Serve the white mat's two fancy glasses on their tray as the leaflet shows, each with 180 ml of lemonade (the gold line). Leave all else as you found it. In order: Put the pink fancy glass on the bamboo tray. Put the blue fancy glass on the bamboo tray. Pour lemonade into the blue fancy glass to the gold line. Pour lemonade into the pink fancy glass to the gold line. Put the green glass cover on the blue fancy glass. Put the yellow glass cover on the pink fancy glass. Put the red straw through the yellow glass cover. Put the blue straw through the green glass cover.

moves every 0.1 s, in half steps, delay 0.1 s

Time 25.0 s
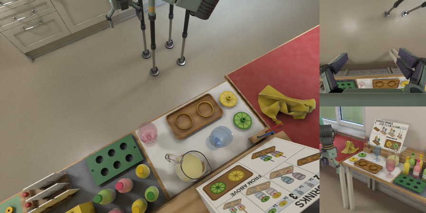C568 R460660426500600500590500543120e543633419

hold
B501499500
B503496500
B505491500
B508486500
B511482500
B514478500
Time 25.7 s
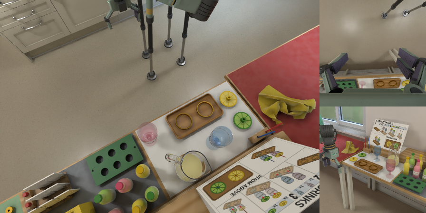C568 R457660423500600500590500543120e541633416

B516474501
B518471501
B520468500
B522464500
B524462500
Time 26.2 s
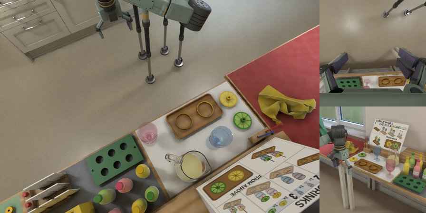C568 R449660408500600500590500543120e532633402

B525460501
B526458501
B527456501
B527456500
B528455500
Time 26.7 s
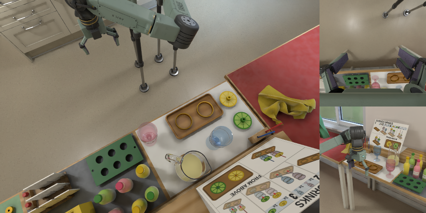C568 R435660387500600500590500543120e519633380

B528455500
B528455500
B526458501
B526458501
B524461500
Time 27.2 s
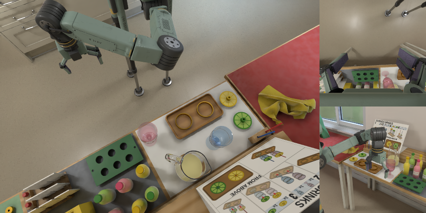C568 R420660363500600500590500543120e503633357

B523463500
B522464500
B520467501
B518471500
B516475500
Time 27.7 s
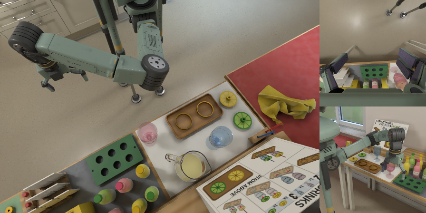C568 R408660344500600500590500543120e491633338

B514479500
B511483501
B507488500
B504492500
B502496500
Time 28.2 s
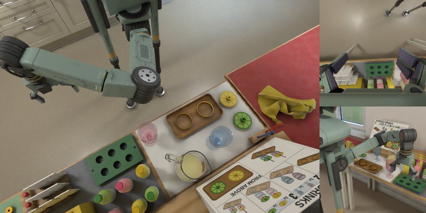C568 R401660333500600500590500543120e485633327

hold
hold
hold
hold
hold
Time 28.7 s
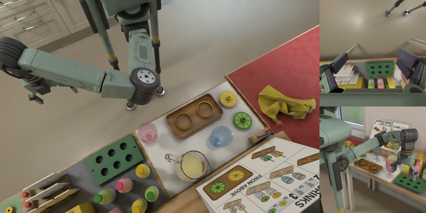C568 R401660332500600500590500543120e484633326

E506501
E527506
E557512
E585518
E596520
E583518
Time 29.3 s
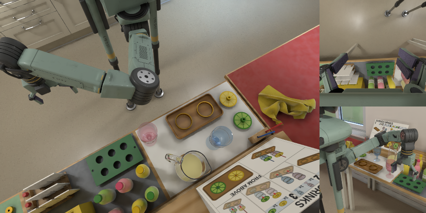C568 R401660332500600500590500543120e484633326

E553512
hold
hold
hold
hold
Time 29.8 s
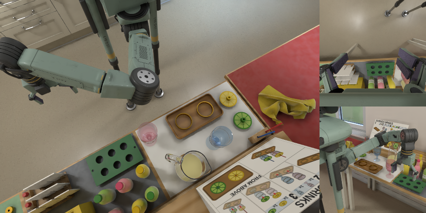C568 R401660332500600500590500543120e484633326

hold
hold
R510498498500496500500e515492504
R522498495500492500500e531482510
R545494490500486500500e556462523
R564492485500478500500e580450535
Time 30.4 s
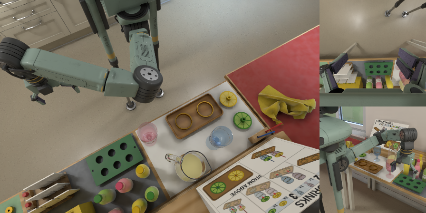C568 R404660332500600500588500547120e487631327

R583490481500470500500e592464540
R593488478500468500500
R600488476500466500500
R601488475501464498500
R603488476501464498500
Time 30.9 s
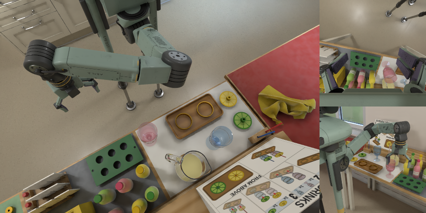C568 R427657326500600499572501570120e510624337

R600488476501466498500e580476566
R600488476500464500500e577472574
R603486476500464500500
R603488476500464500500
R600488476501466498500
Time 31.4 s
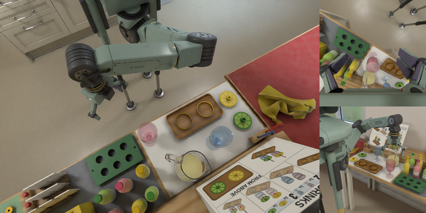C568 R454654320499600500545501589120e531622354

R600488476501466498500
R600488476500464497500e539496556
R601488475500464497500e533474569
R600486476500464500500e526470569
R600488479500466500500
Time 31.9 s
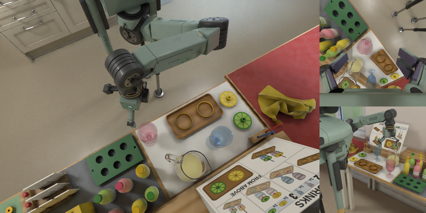C568 R481650314500600500514500599120e543621370

R600488476498466499500
R588490479500470497500
R571492483500474497500
R546496489498482499500
R526498493500488500500
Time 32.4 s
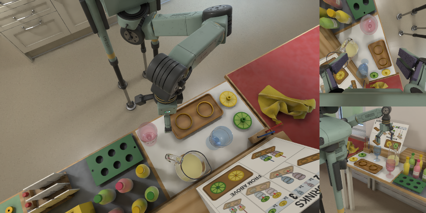C568 R504648309500600500486500599120e548619380

R513498497
R507498498
hold
R501500498
hold
hold
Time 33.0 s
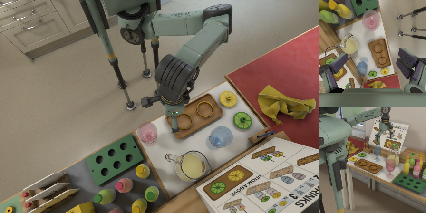C568 R507647308500600500483500599120e548620381

hold
R496508499500498500490
R488516498500494500500
R477530494500490500500
R466544490500486500500
R456558487500480500500
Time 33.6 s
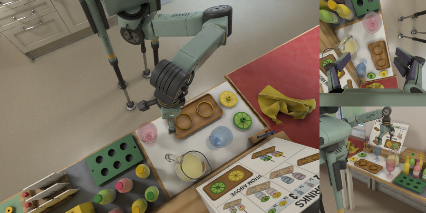C568 R503652307500600500478500597110e548620380

R448570488500476500500
R445574488500476500500
R445574485500476500500
R453562487499480502500
R461552491499484502500
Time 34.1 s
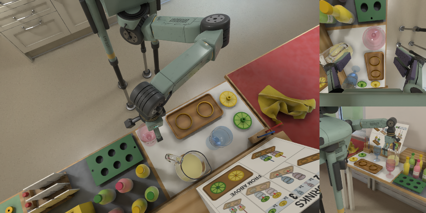C568 R490670304500600501458500591110e546623373

R475532495500488500500
R487516497500492500500
R494508498
R496504499
R497502500
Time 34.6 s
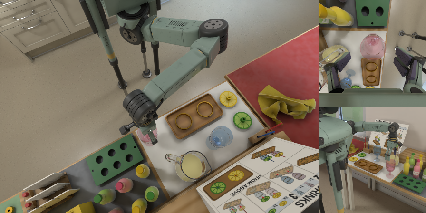C568 R485677303500600500450500587110e545625369

R498502499
hold
hold
hold
R500508500500500500496
R500518500
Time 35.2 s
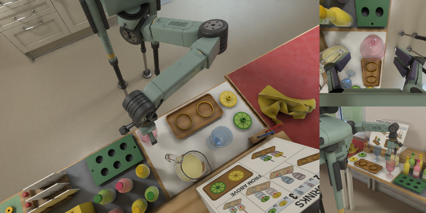C568 R485677302500600500450500587110e545625369

R502536501
R502550501
R502558501
R502554501
R502540501
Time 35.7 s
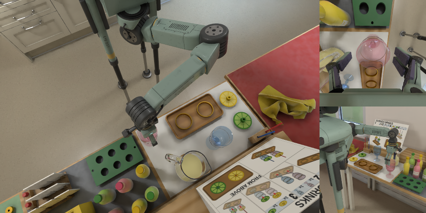C568 R485689303500600500450500587106e546630368

R502526501
R501512498
hold
hold
hold
R499500502500500500466
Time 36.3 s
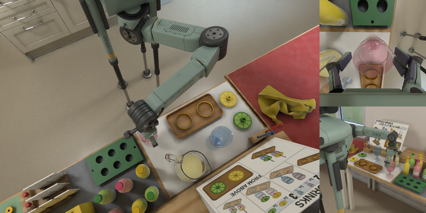C568 R485694303500600500450500587106e547633368

hold
R500500500
hold
hold
hold
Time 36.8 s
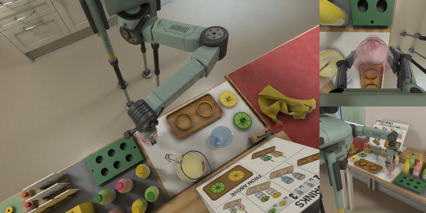C568 R485694303500600500450500587081e547633368

hold
hold
hold
hold
R500494500
R500484500
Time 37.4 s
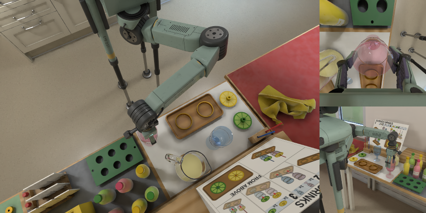C568 R485694303500600500450500587080e547633368

R500462500
R500438500
R506426502
R516434508
R536456519
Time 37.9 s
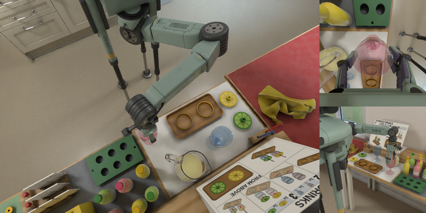C568 R485683303500600500451500587080e546627369

R558482530
R579498539
R591504547
R596504551500500500500
R597502552
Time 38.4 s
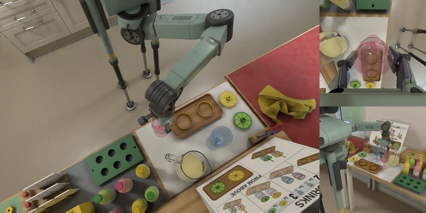C568 R502678311500600500451500587080e553628385

R598500550
R596500551
R597498552
R596496551
R597494549e499496577
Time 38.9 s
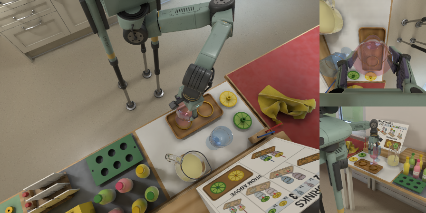C568 R528678325499600500451500587080e559633409

R597494549e492482576
R587494546e492490563
R578498541e494502547
R557506529
R530514514
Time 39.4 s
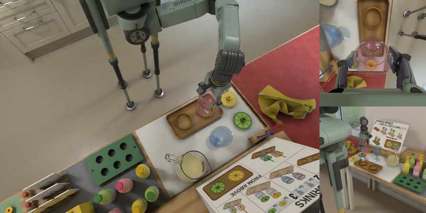C568 R552677338499600500451500587080e558633427

R509514505
hold
hold
R500500500
R500500500
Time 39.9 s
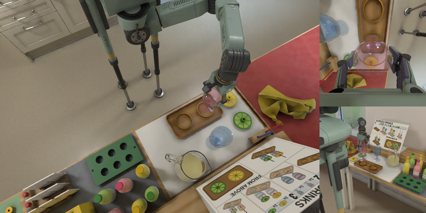C568 R556680340500600500451500587080e558634429

hold
hold
R500504500
R500514500
R500530503
R500540503
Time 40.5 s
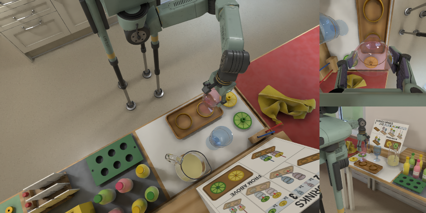C568 R556681340500600500451500587080e558635429

R502540501
R500532500
R500522500
R500516500
hold
